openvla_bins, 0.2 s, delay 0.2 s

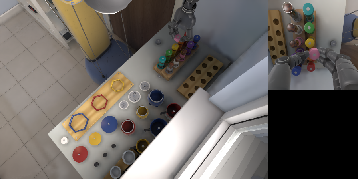R 245 -291 863, 4 35 94, -66 -70 29, 23, tips 0 -22 175, 15 25 177, -15 22 177. Base. Camera 1655, -4 -35 -94

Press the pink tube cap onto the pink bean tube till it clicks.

137 145 121 128 128 128 14 128 128 128 128 128 128 128 128 128 128 128 128
